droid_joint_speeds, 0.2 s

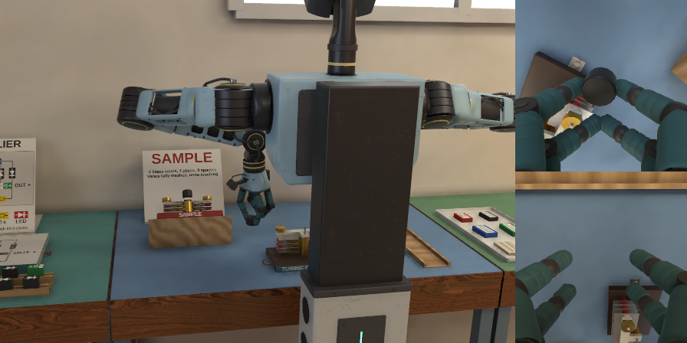R joints 61 76 -78 133 -103 79 56, 344 -240 158, 0 9 -100, -100 -1 0, 50, tips 18 -33 131, 19 33 131, -19 33 131, -19 -33 131. L joints 84 54 -112 139 -116 72 120, 295 136 126, 5 -6 -100, 87 50 1, 22, tips 18 17 130, 19 -21 131, -19 -5 126, -19 5 126. Torso joints 757. Base. Camera -1187 435 666, 95 -19 -26, -19 -98 2

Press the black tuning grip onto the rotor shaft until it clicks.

[-0.01, 0.00, -0.01, 0.00, -0.02, -0.01, 0.00, 0.55, 0.000, 0.000, 0.000, 0.000, 0.000, 0.000, 0.000, 0.000, 0.000, 0.000, 0.000, 0.000, -0.14, -1.17, 0.27, -0.46, 0.13, 0.22, 0.67, 0.93, 0.000, 0.000, 0.000, 0.000, 0.000, 0.000, 0.000, 0.000, 0.000, 0.000, 0.000, 0.000, 0.005, 0.000, 0.000, 0.00]
